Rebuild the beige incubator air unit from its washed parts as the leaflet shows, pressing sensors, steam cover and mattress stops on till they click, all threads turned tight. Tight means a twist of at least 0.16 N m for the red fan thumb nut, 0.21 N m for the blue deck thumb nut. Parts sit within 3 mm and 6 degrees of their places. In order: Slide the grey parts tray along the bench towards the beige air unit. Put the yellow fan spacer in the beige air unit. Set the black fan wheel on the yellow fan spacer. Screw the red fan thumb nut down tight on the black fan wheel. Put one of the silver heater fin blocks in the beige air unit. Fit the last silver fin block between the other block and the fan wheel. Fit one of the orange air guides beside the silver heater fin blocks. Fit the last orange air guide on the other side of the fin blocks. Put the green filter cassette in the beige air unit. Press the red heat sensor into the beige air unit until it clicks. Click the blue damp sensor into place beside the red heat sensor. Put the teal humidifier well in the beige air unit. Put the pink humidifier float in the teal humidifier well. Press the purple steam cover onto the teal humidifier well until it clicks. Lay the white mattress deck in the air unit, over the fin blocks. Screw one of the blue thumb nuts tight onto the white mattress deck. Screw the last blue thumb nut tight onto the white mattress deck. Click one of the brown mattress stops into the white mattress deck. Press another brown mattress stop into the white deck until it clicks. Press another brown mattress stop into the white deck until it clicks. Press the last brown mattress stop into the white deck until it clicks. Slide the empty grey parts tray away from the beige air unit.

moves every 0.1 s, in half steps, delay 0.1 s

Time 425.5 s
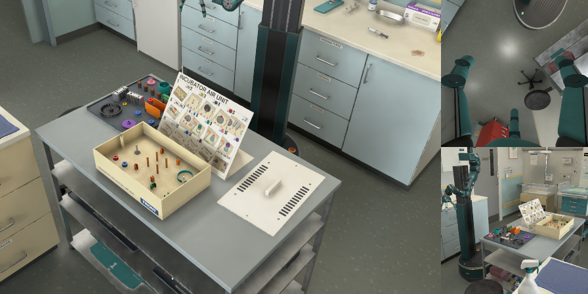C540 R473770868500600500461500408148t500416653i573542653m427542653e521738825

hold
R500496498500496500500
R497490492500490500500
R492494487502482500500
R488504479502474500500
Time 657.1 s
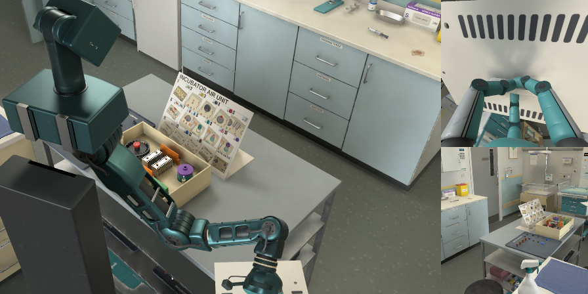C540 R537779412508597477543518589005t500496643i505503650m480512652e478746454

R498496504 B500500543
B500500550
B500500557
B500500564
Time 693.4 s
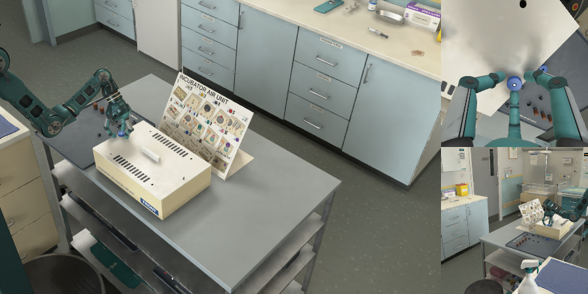C540 R408795618500600500414500551039t500472652i524514652m476514652e352756581

R504500500500402500500
R504500496502402500500
R502498496502426500500
hold
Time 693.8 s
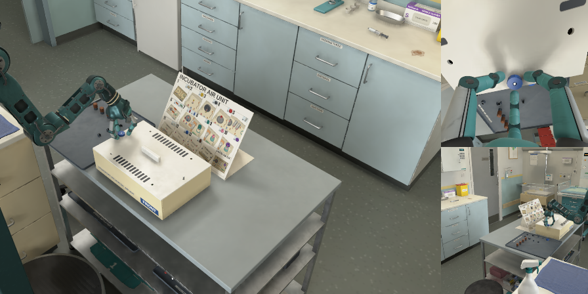C540 R408795618500600500401500485039t500472652i524514652m476514652e347759573

R498500502500492500500
hold
R502502500500500500500
Rt500505500i496497500m504498500
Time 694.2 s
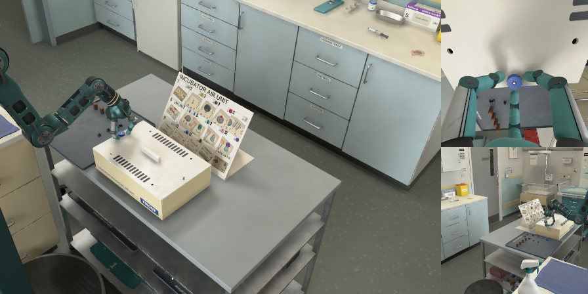C540 R408795619500600500403500477039t500472652i524514652m476514652e346760571

R500502498
Ri496497500m504498500
Rt500505500i496497500m504498500
Ri496498500m504498500
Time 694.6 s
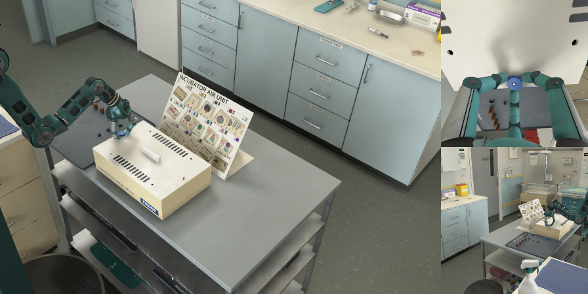C540 R408795618500600500403500477029t500477652i520511652m480512652e346760571

Rt500505500i496498500m504498500
Rt500499500i499500500m504498500
Rm504498500
R500502500500526500500t500511495i487492493m512493493
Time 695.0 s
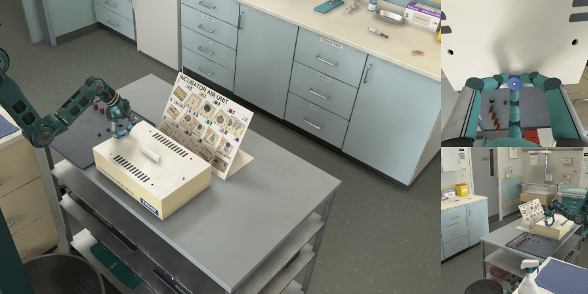C540 R408795618500600500403500477025t500478653i518511653m483510653e346760571

R500502500500568500500t500529484i467481476m532482476
R500502500500598500500t500542470i455474454m545474453
R500502500500608500500t500544466i453473448m546474449
R500500500500584500500i454473449m545474450
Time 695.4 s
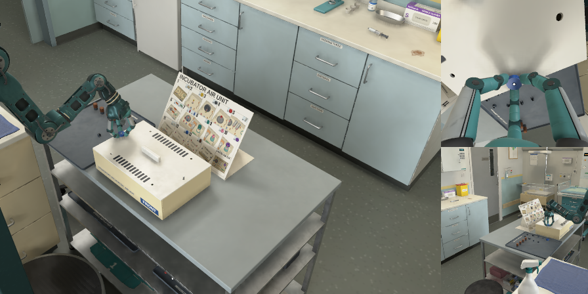C540 R408796619500600500403500525020t500481652i516509651m485508651e348759575

R500498500498542500500t500542468
hold
R500498500500502500500
hold
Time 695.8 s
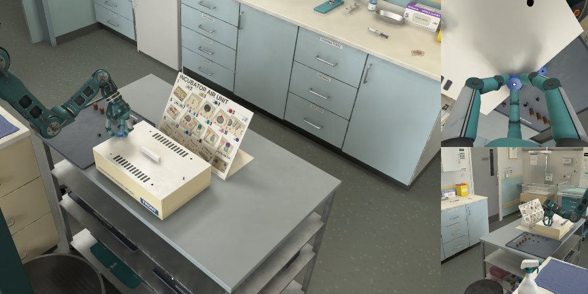C540 R408796619500600500414500551020t500481651i516509651m485508651e351756580

hold
R498500500500522500500
R498500500500556500500
R500498500500558500500
R500498498500534500500
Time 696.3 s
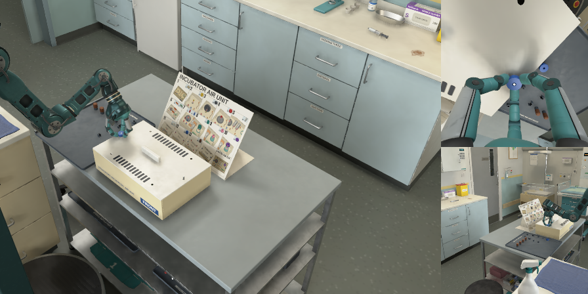C540 R408796619500600500424500565019t500481651i516509651m485508651e353755582

hold
hold
hold
Rt500540470i455474453m544475454
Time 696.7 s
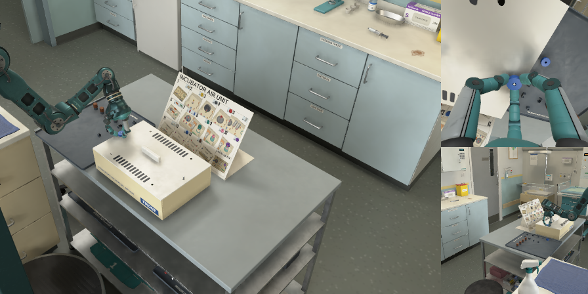C540 R408796619501600500433500575020t500481651i516509651m485509651e354754583

Rt500522489i474485483m526485483
Rt500499500i499500500m501500500
R498498500i501500500m499500500
Rt500499500
Rt500499499i501501499m500500499
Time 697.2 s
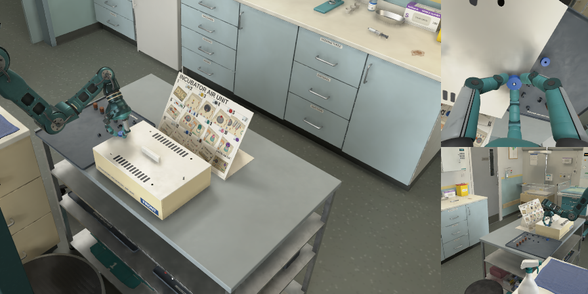C540 R408795619501600500434500575024t500478652i518510652m483510652e354754583

R500500500500496502500t500498499i502501499m499501499
R500500500500468502500t500493500i506504500m493504500
R500498500500438500500t500492501m492505501
R498500498500420498500t500496501i505503501m494504501
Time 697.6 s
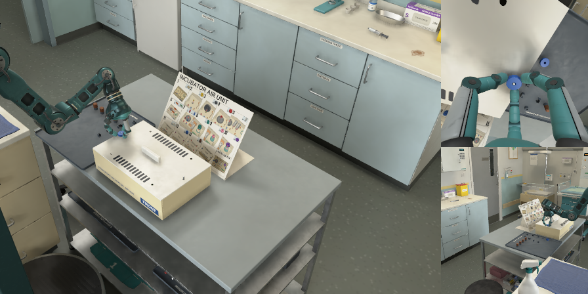C540 R408795619499600500428499570029t500476651i520511651m481511651e354755582

R498500498500418498500
R500500498500418500500
R502498500500424500500
R502500500500450500500
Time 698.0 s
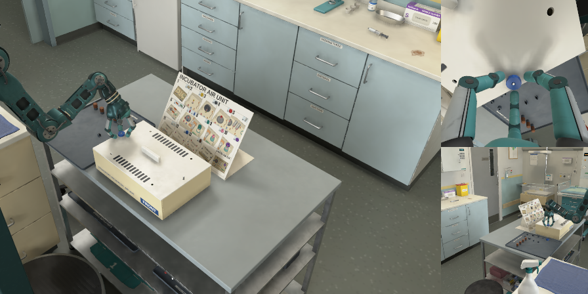C540 R408795618500600500402500520040t500472652i524514652m475514652e349758576

hold
R500500500
hold
Rt500502500i498499500m502499500
Rt500505500i497498500m504498500
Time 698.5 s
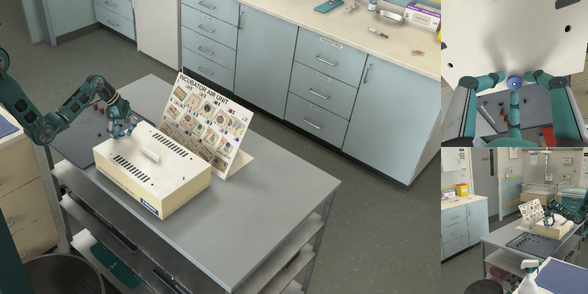C540 R408795618500600500400500498040t500472652i524514652m475514652e347759573

R500502500
Rt500505500i497498500m504498500
Rt500505500i497498500m504498500
Ri497498500m504498500
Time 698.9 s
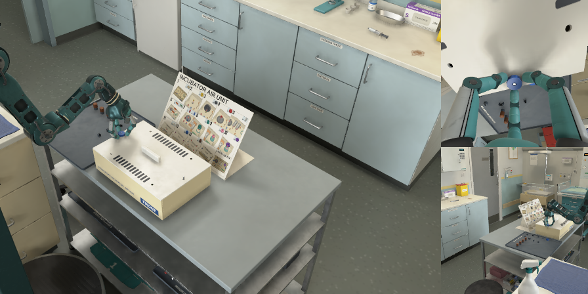C540 R408795618500600500400500498031t500477652i521512652m479512652e347759573

Rt500505500i496498500m504498500
Rt500499500m504498500
R498502500500504500500i501500500m504497500
R498502500500528500500t500510496i490494495m511494495
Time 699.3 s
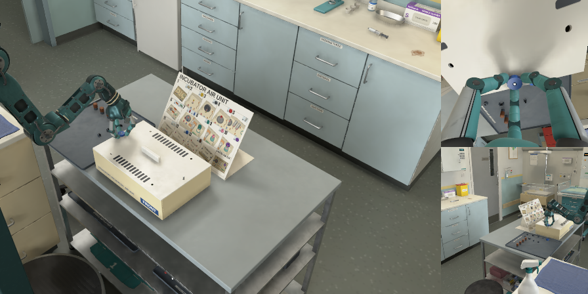C540 R408795618500600500400500498025t500479653i519511653m483510653e347759573

R500502500500556500500t500529485i469482478m530483478
R502502500500572500500t500542470i456474457m543475456
R500502498500570500500i456475457m542475456
R498500498500546500500t500542467i454473450m544474451
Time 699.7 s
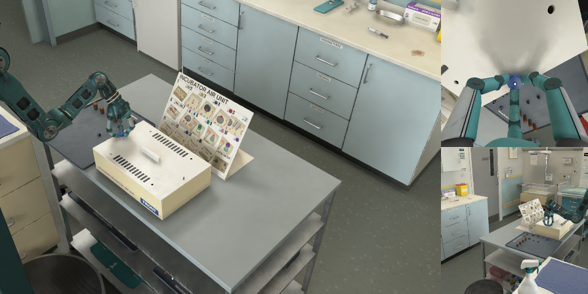C540 R408796619500600500406500535020t500482652i517510651m486508651e349758577

hold
hold
hold
Rt500523486i472483480m527484480
R496496498t500500501i499500500m501500500
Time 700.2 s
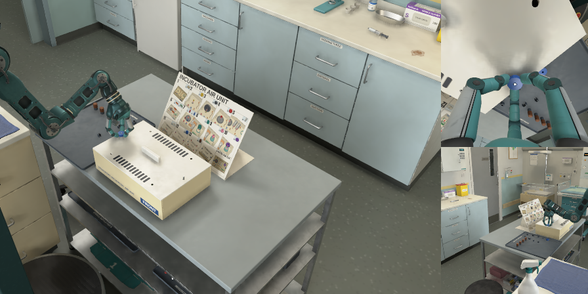C540 R408796619501600500412501547019t500482651i517510651m486508651e351757579

Rt500499500i501500500m499500500
R498498500500502502500t500499500i501501500
Rt500499499i501501500m500500499
R500500500500500500500t500499499i502501500m499501500
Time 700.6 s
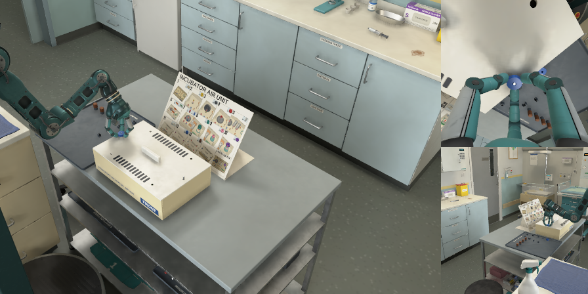C540 R408795619500600500412500548025t500478652i519511652m483510652e351757579

R500496498500490500500t500492499i508504500m491505500
R500490498500480500500t500490500m489506501
R500484500500470500500t500492501i506503501m492505501
R500480500500468498500t500497501
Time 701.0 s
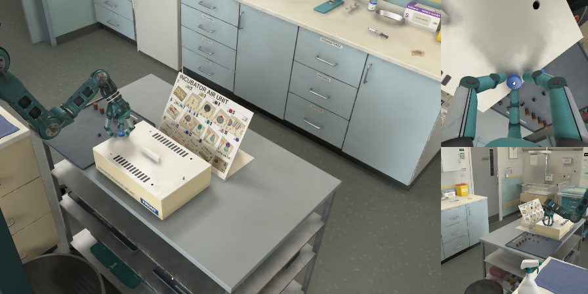C540 R408794618500600500409500542038t500472652i524514652m477513652e351757578

R496470502500474500500
R489464505500484500500
R475474511500482500500
R462492516498474498500
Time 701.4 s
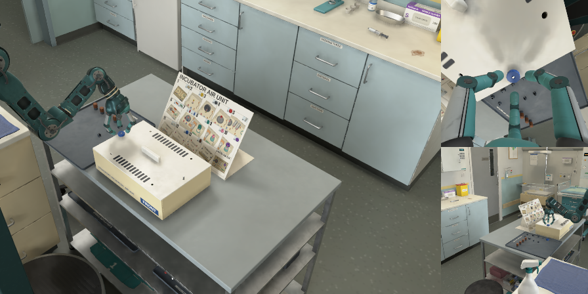C540 R407789619500600500403500525045t500469653i526515653m473515653e350757578

R452506517498466498500
R448512518498464500500
R447514516498464500500
R447514516498464500500
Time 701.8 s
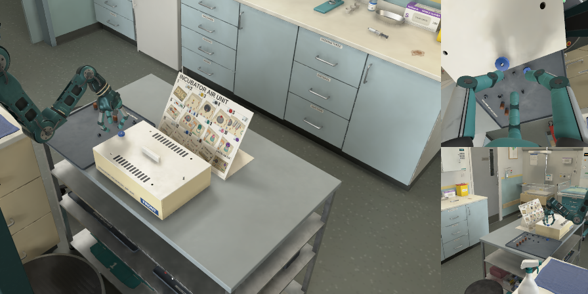C540 R398789622501600499400501503045t500469653i526515653m473515653e345759575

R447518514500462498500
R451530511500464500500
R466558506498476500500
R482586502498488500500
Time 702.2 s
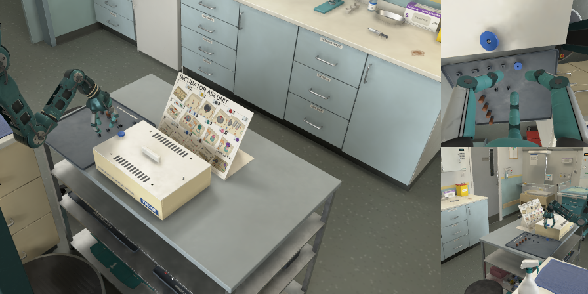C540 R387793625503600498403502477045t500469653i526515653m473515653e338761570

R494596501
R500588500
R502568500
R500550500502500500500
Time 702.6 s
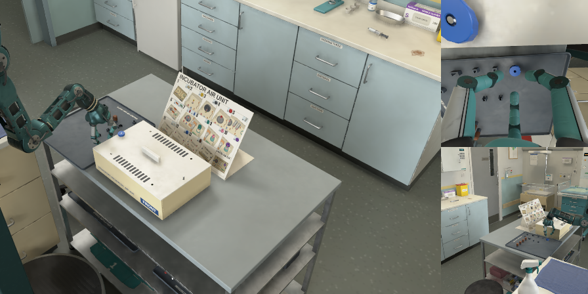C540 R385812625502600497404501472045t500469653i526515653m473515653e335762565

R500526500
hold
hold
hold
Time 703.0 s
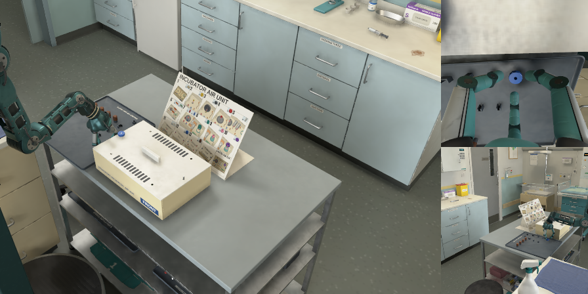C540 R385817626502600498404502472045t500469653i526515653m473515653e335762564

hold
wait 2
R498516498t500505500i495497500m505497500
R498530496
R498530496t500505500
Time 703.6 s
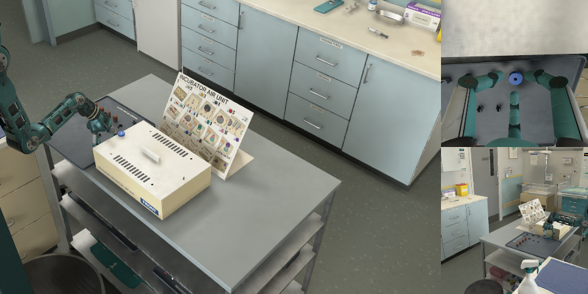C540 R385820625502600497404502472038t500472653i523514653m476514653e335762564

R500518500t500505500i495497500m505497500
R500508500t500505500i495497500m505497500
Rt500505500m505497500
Rt500505500i495497500m505497500
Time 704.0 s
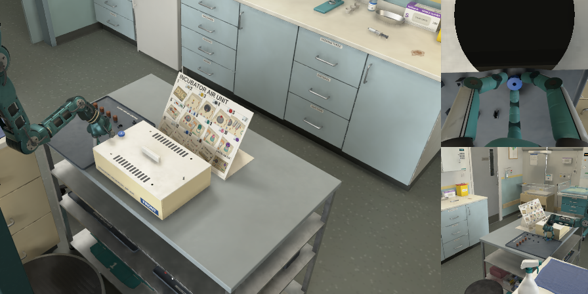C540 R385823625502600498404502472028t500478653i519511653m481511653e335762564

Rt500501500i499499500m501499500
Rt500508496i489494494m511494494
R500498500t500516492i480488488m520488488
R500480500t500522488i473485482m527485482
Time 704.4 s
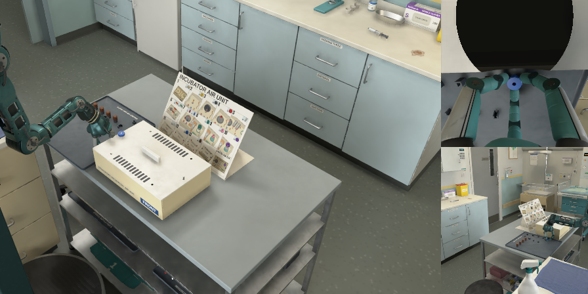C540 R385822625502600498404502472022t500480652i517510652m483510652e335762564

R500454502t500520489
R500426500
R502406500
R516396498500504500500t500519490
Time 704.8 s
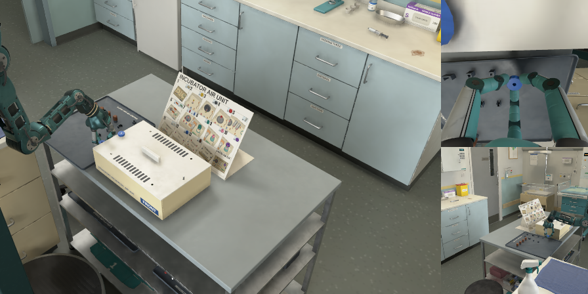C540 R385809625503600498404502472021t500481651i516509652m484509652e335762564

R536398494498506500500
R563414489498510500500
R585434485498514500500
R598450477500516500500
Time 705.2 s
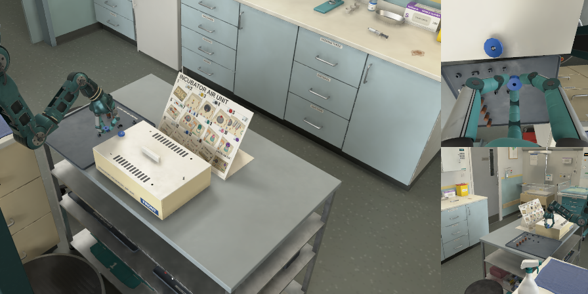C540 R394793623503600497403502477021t500481651i516509652m484509652e339761569

R604458472500516500500
R603464466500516500500
R602466460500516500500
R599466453500516500500
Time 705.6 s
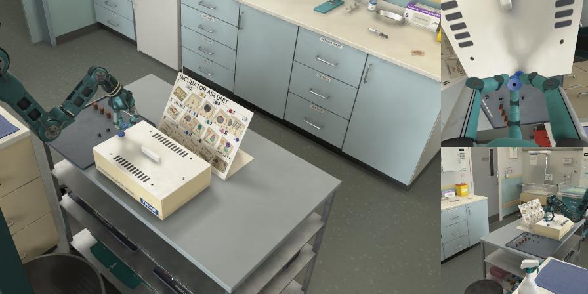C540 R414784617502600497401501489021t500481651i516509652m484509652e352757576

R597466449500516498500
R594466443500516498500
R592466439500514498500
R587466434500514498500
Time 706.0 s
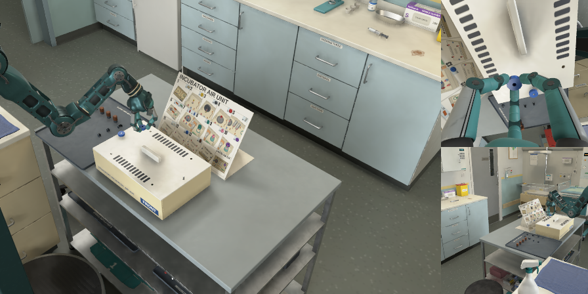C540 R437776605501600497400501501021t500481651i516509652m484509652e368750577

R585468428498514498500
R580470425500514500500
R578468421500514500500
R573470417500514498500
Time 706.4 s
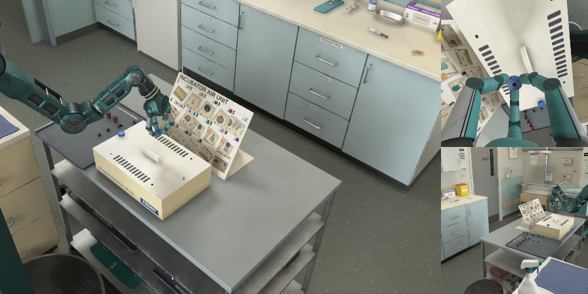C540 R451771591501600497400501510021t500481651i516509652m484509652e378745574

R569470416500514498500
R564470410500514498500
R560470409500514500500
R557472413500512500500
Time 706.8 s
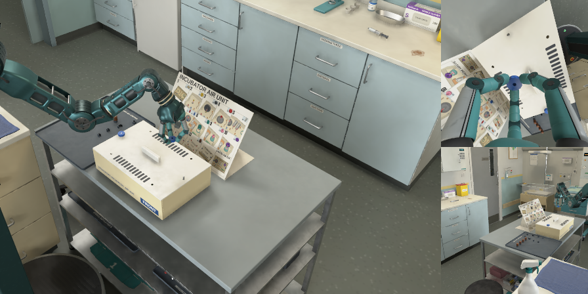C540 R467764571501600497402501521021t500481651i516509652m484509652e391736566

R552476422500512498500
R536494442498508498500
R522510463
R508512485500502500500
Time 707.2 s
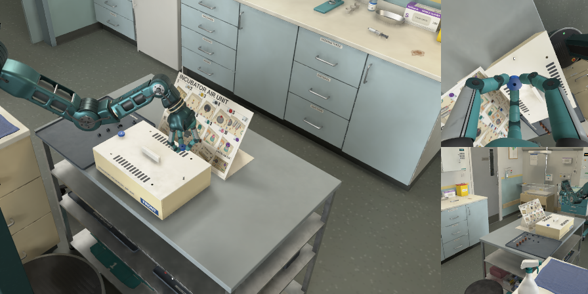C540 R474762559500600497404501526021t500481651i516509652m484509652e397731561

hold
hold
hold
R500500500
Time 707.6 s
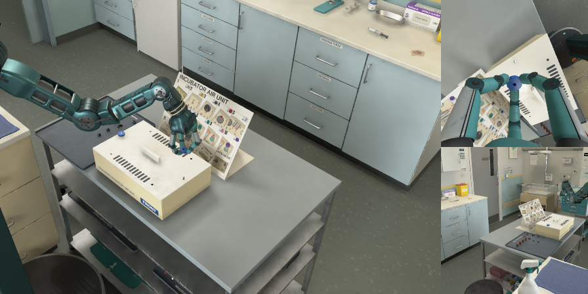C540 R475763558501600497404501527021t500481651i516509652m484509652e397730560

R500508500e500510500
R500522500e500524500
R500540500e500540500
R500550500e498548500
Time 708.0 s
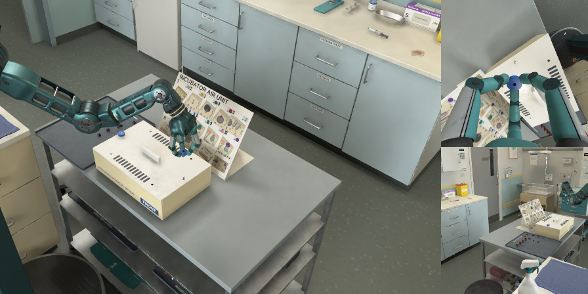C540 R475766558501600497404502527021t500481651i516509652m484509652e397732560

R500560500e496552500
R500556500e496548500
R500546500e498544500
R500540500e500542502
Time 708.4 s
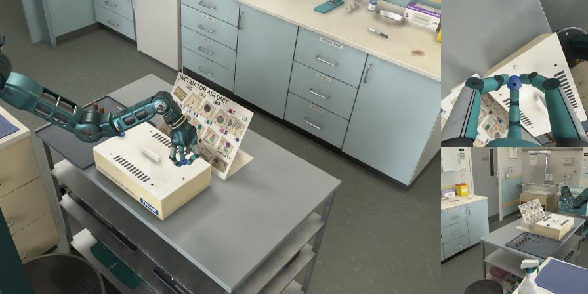C540 R475777558501600497404502527021t500481651i516509652m484509652e396742560

R498542500e500544502
R498540500e500544502
R500534500e502542502
R500522500e504532502
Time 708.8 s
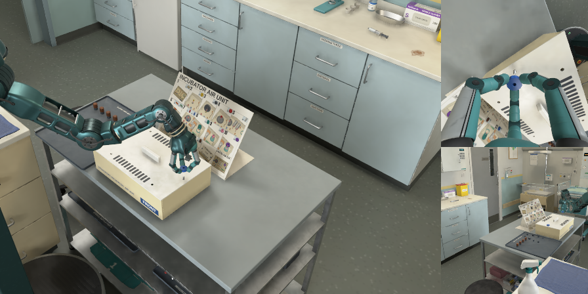C540 R475787558501600497404502527021t500481651i516509652m484509652e397753560

hold
hold
hold
hold
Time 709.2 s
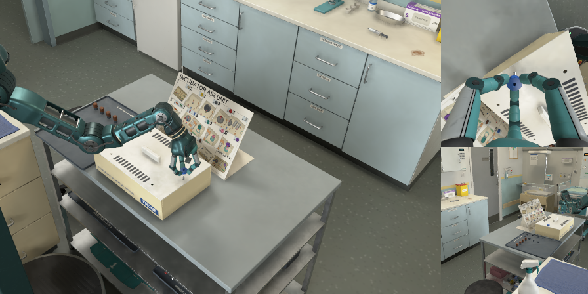C540 R475787558501600497404502527021t500481651i516509652m484509652e397755560

hold
R500512500
R500520500
R500524500
R500522500
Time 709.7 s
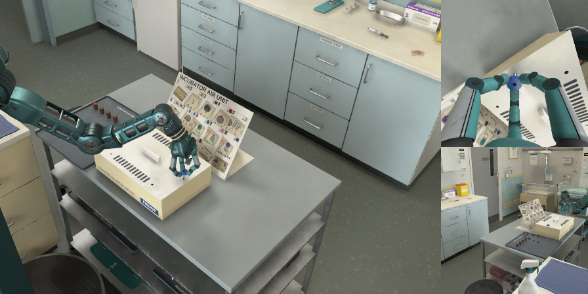C540 R475790558501600497404502527021t500481651i516509652m484509652e396756560

R498522500
R498520500500506498500
R500512500502534498500
R500506500502564498500
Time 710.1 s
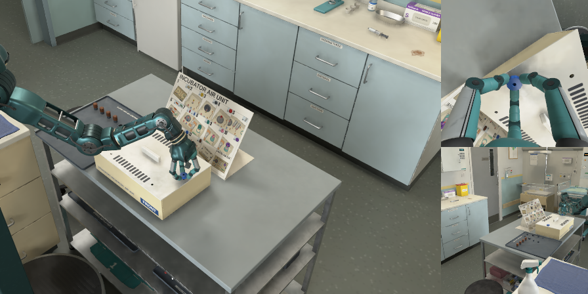C540 R475794558501600497404502528021t500481651i516509652m484509652e395757560

R500500500502582498500
R500500500500586498500
R500500502500586498500
R500500500500580498500
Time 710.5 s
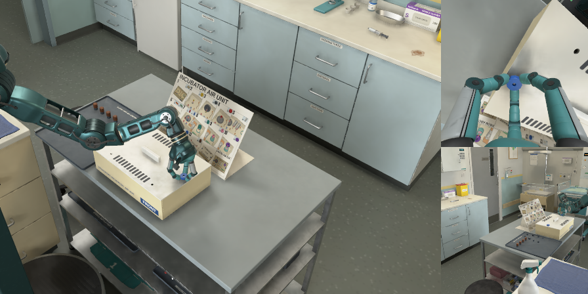C540 R475794558501600498430502572021t500481651i516509652m484509652e399753563

R500500500500552498500
hold
R500500500500504500500
hold
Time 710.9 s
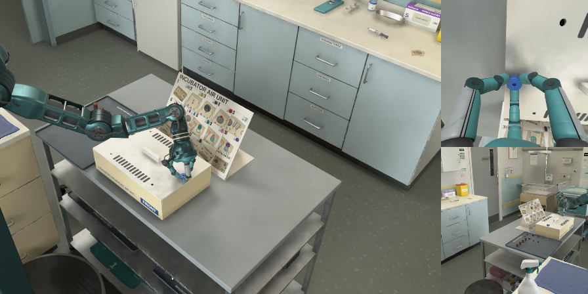C540 R475794558501600497462503592021t500481651i516509652m484509652e403746566

hold
Rt500514493i480489488m520489488
R500498500t500505498i493496497m507496497
Rt500499500i501500500m499500500
R504500496t500499500
R511502473502500502500t500499500i501501500m499501500
R521504453506500501500t500498500i501501500m499501500
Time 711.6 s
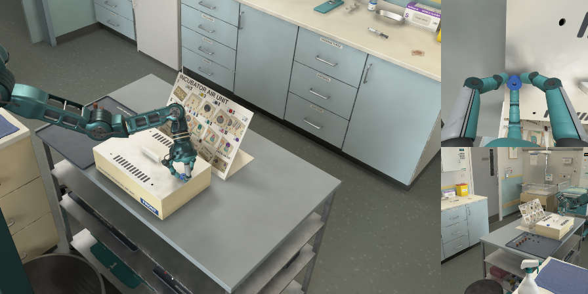C540 R475794558501600497462503593025t500479652i518510652m482510652e403745566

R520504480t500494500i504502499m496502499
R513502527i504502499m496502499
R509500561t500495500
R508500572i501501500
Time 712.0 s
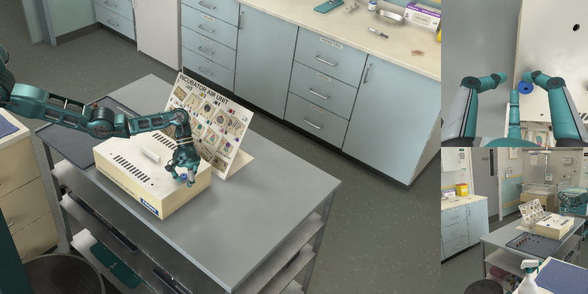C540 R478795554500600500462500593036t500474652i524514653m478513652e406740563

R491500543
R466502504
R445502476i499499500
R436500469
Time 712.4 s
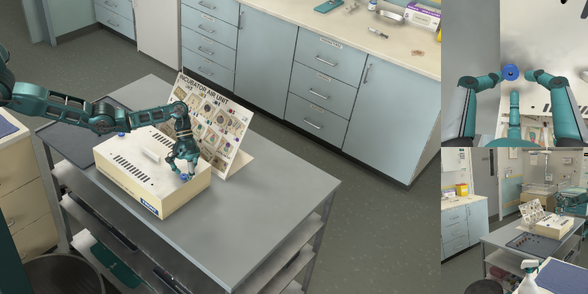C540 R476795562501600500462501592043t500468653i525515653m476514652e402747567

R462500470t500505499
R511498469
R546502465
R556502460m501499500
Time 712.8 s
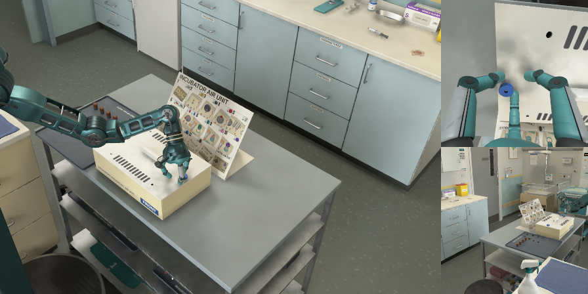C540 R470795557501600500462500592041t500472652i525514653m474515652e400751564

R542502483
R521500524
R506498558
R506498572
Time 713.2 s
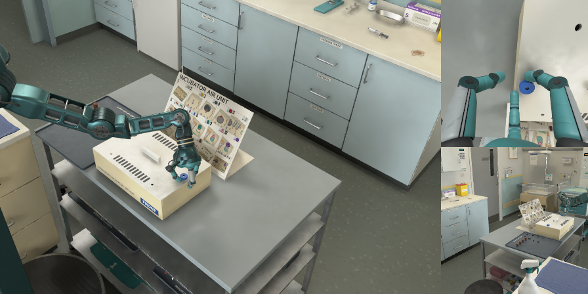C540 R479795554499600500462500593041t500472652i526515653m475514652e407739565

R494500553i496498499
R473504511
R449506479
R436502469
